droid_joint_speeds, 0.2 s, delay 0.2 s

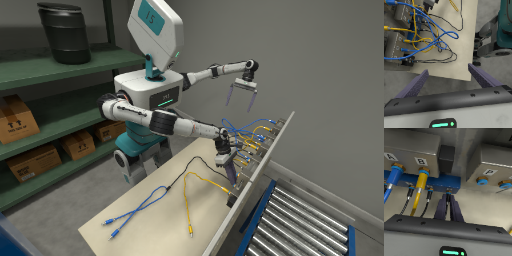R joints 104 -1 -120 78 74 -58 89, 605 37 68, 57 0 -82, 1 -100 0, 12. L joints 130 86 -104 97 118 -102 -54, 379 409 253, 11 -39 -91, -96 -28 0, 128. Torso joints 371. Base. Camera 703 -579 764, -44 68 -59, 77 62 14

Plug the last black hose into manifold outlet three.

[0.02, -0.03, 0.07, -0.32, 0.62, -0.01, -0.59, 1.00, 0.00, 0.01, 0.00, 0.02, 0.00, 0.00, 0.01, 0.00, 0.002, 0.000, 0.000, 0.00]
